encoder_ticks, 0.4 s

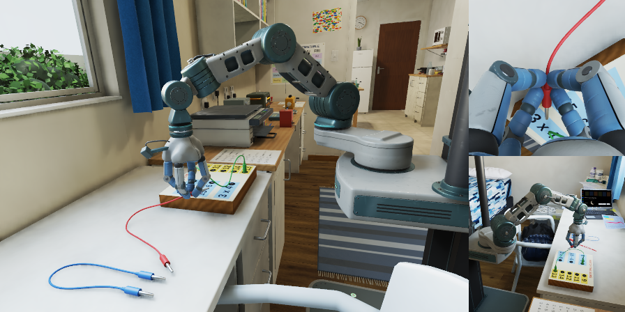R joints 36 -76 44 75 0 61 118, 559 206 833, 0 0 -100, 20 -98 0, 14, tips 0 -14 155, 13 0 154, 0 19 157, -19 0 157. Torso joints 529. Base. Camera 198 800 1140, 33 -90 -30, -94 -33 -5
2462,1180,2552,2902,2051,2739,3394,14,0,-14,155,13,0,154,0,19,157,-19,0,157,529,0,0,2048

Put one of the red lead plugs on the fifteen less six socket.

2465,1175,2547,2906,2052,2734,3397,0,0,-13,155,12,0,154,0,12,155,-13,0,154,529,0,0,2048
